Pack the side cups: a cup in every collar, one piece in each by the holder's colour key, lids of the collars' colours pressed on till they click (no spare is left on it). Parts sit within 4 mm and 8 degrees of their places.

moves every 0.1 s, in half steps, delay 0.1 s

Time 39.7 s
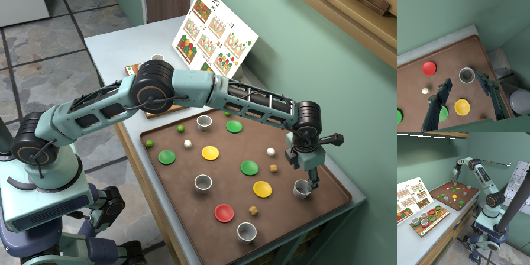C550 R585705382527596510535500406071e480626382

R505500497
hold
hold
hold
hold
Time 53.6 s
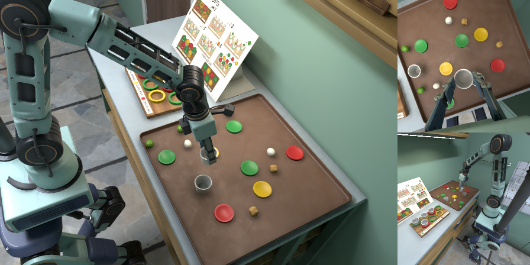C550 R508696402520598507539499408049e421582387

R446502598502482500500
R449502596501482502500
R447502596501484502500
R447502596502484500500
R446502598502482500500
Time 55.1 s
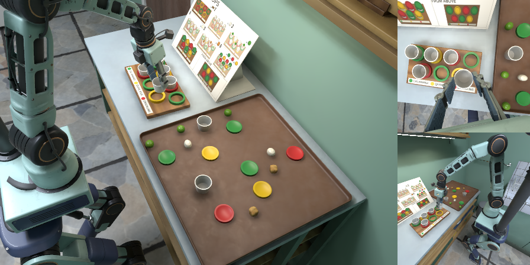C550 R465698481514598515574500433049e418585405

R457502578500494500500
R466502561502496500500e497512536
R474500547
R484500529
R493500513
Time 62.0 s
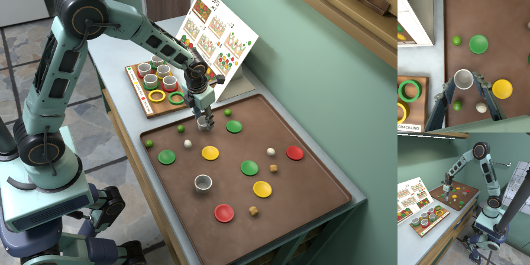C550 R510717447515598514567500426050e441592404

R497444503
R494434509
R480432524
R467438541
R455460557500498500500
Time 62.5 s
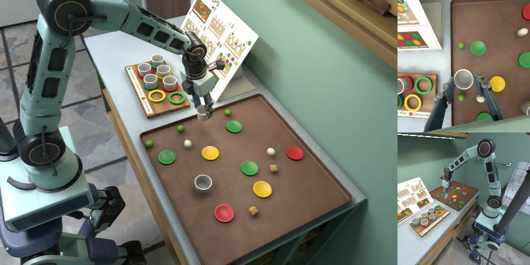C550 R506701451516598514567500425050e431587401

R446482565
R441496570
R441504572
R446506565
R453506556501498502500
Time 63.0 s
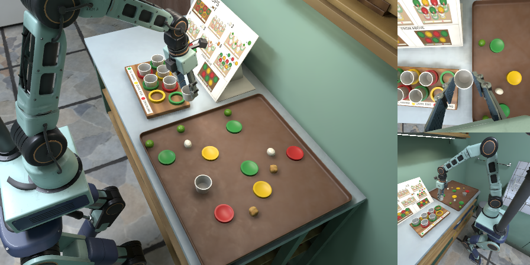C550 R492697469516598513567499426050e426587406

R462504544
R473504532
R482502520
R491500510
hold
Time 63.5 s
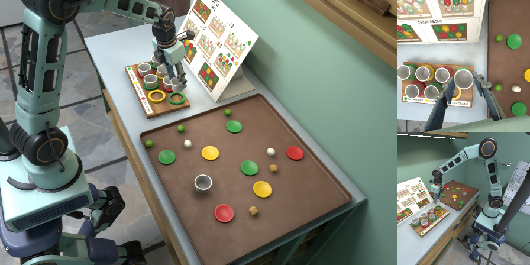C550 R484698478515598514568500426050e426588409

hold
hold
R498516501
R495532503
R495544503
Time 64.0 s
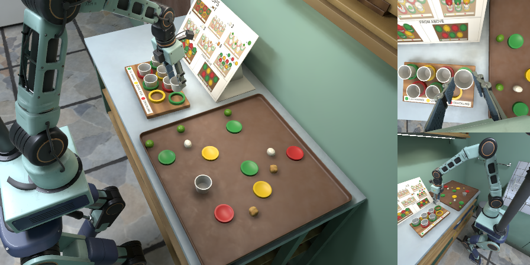C550 R483701478515598514568500426050e426588410

R497548503500500498500
R498544501
R498534500
R500520498
R500514498500500500512
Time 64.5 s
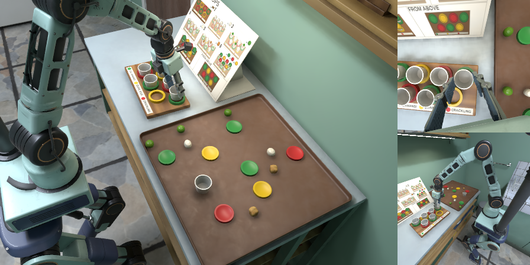C550 R483711479515598514568500426050e429591414

hold
R500502500
hold
hold
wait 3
R500480500
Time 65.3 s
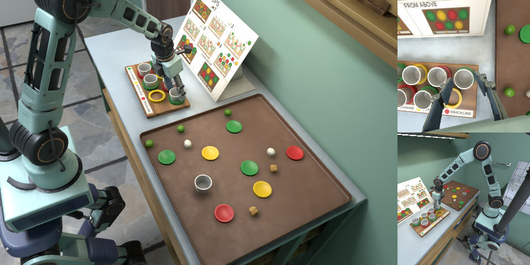C550 R483713479516598514568500426062e429591414

R501460496500500500509
R507446481500500502500
R513448458498502501500
R520462431497504503500
R525482411497506505500
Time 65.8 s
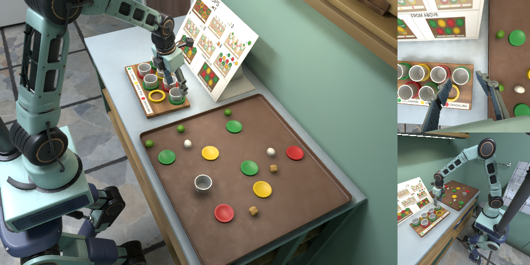C550 R484701473515598513567500426071e425587405

R530496400497506505500
R530504400495506505500
R529506402494506507500
R529508402494508507500
R528508400494508507500
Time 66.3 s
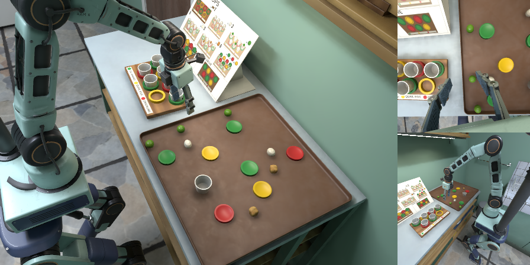C550 R492701446510599509563501422071e425584397

R528508400495508505500
R530508400495506505500
R527508402494506507500
R527508402492508506500
R530508400493508504500
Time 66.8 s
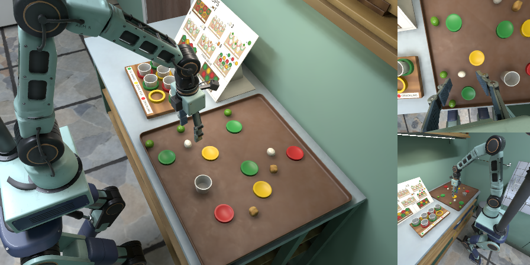C550 R500703419505600505557501418071e428585392

R530508400495506505500
R527508402495506505500
R525506411495506503500
R522506421495504503500
R518504438498502501500
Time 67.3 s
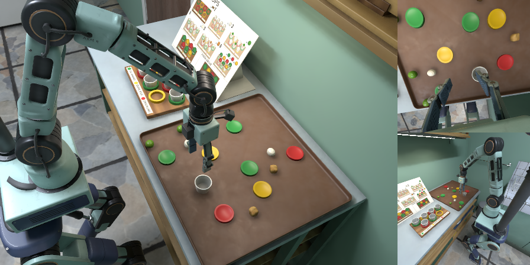C550 R507705393501600501552500415071e435587388

R514504454
R508502469
R506502485
hold
R500500500
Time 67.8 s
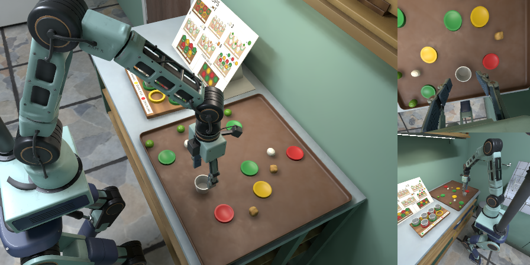C550 R510706384500600500552500415071e437587386

hold
hold
hold
R500510502
R500522502
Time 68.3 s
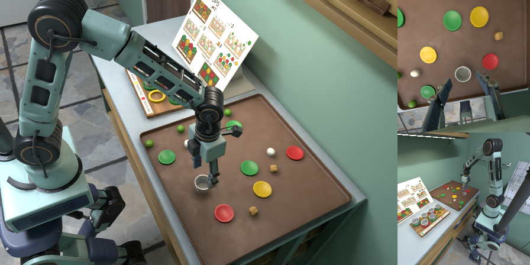C550 R509707384500600500552500415071e437587386

R500536502
R500542502e524512512
R500538502
R500528502
R498516500
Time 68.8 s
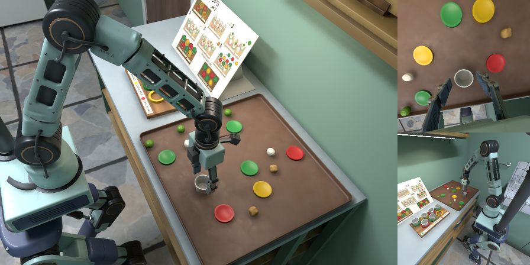C550 R509716384500600500552500415071e443590388

R500508500500500500475
R500506500
hold
hold
hold
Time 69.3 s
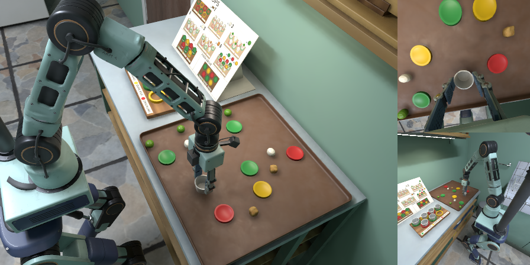C550 R509718384500600500552500415050e443591388

hold
R500480500
R500458502500500500495
R499436506
R494426515
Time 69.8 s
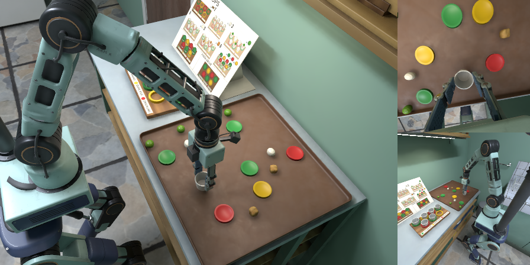C550 R509710385500600500552500415050e438588388

R481428541
R468440568500498500500
R459464587
R458486592500498502500
R455500596501498502500
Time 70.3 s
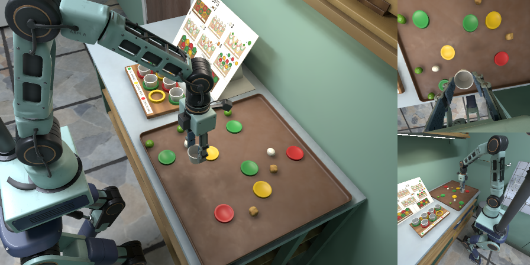C550 R501697403501600499553499415050e426584389

R454502598502498500500
R454504598502496500500
R455504596
R455504596
R455502596502498500500
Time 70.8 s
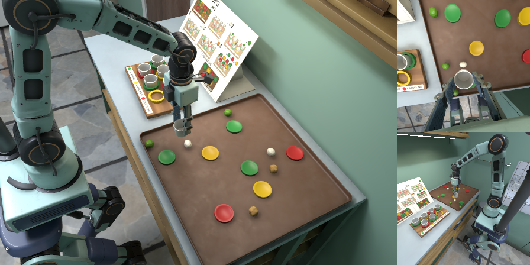C550 R488697429500600499555499416050e422583394

R455502596502496500500
R455504596
R454504598502498500500
R455504596
R455502596502498500500
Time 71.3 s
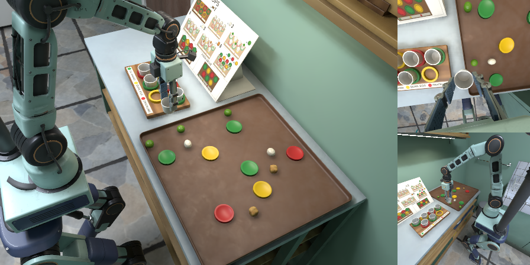C550 R476698455501600499557499418050e423585402

R455502594
R459504589502498500500
R464504577
R470502561
R478500544502498500500
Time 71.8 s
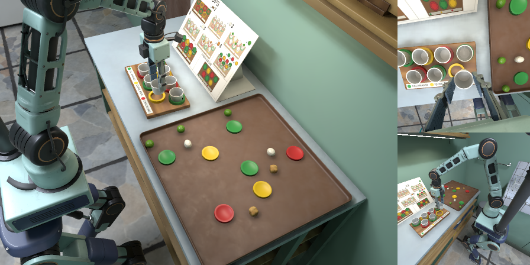C550 R466699477500600499557499418050e425589412

R489500528
R495500513
hold
R500500502
hold
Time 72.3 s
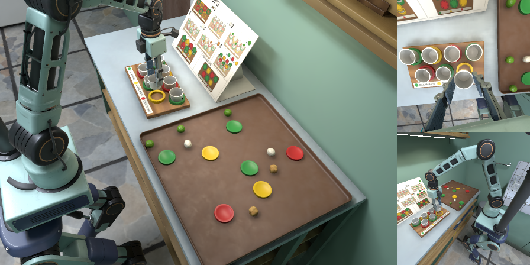C550 R464699481500600500558500419050e425589414

hold
hold
R501514496
R501530494
R503544495
R501548496
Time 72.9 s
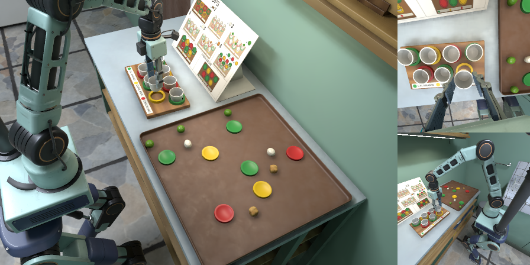C550 R464703481500600500558500419050e426591415

R500542498
R500532498
R500522498
R500512500500500500512
R500506500
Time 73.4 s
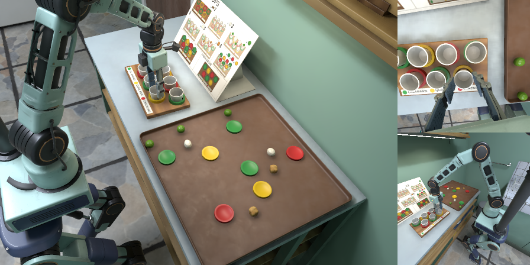C550 R464713480500600500558500419050e429593418

hold
hold
hold
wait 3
R500478500
R504458499500500500481
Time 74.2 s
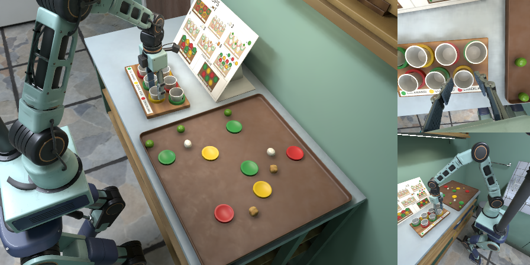C550 R464713480500600500558500419062e428592418

R526446496504494499500
R550450490507484498500
R568464484510474494500
R579484483512468493500
R579498483514468493500
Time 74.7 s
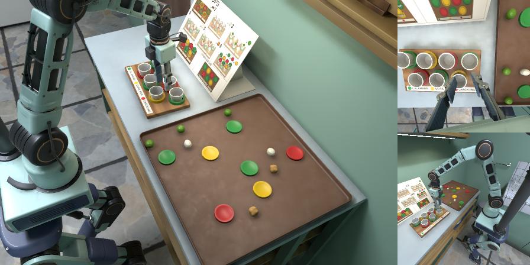C550 R476701478503600506569503428043e430590410

R577506482515466491500
R572506483515466491500
R570506485515466491500
R570506485514466493500
R568506484514466493500
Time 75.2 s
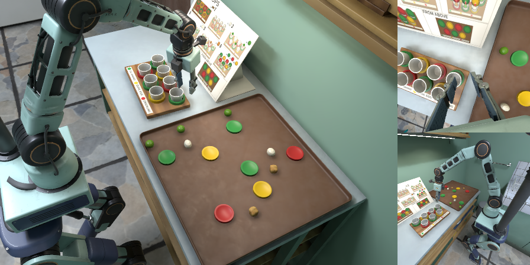C550 R496702473505598521589506455043e440592404

R570508485515466491500
R572508483517466492500
R572508483516466494500
R575506482515468491500
R575508482515470491500
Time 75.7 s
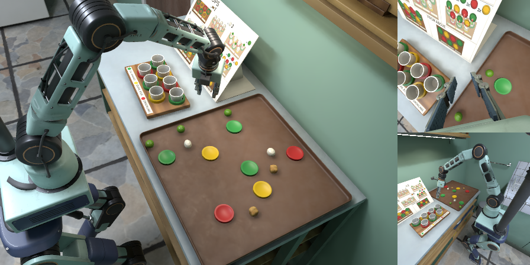C550 R516704469501593536599504486043e455599396

R570508485512474495500
R561506487507480496500
R548504490505488497500
R529502493
R513502497
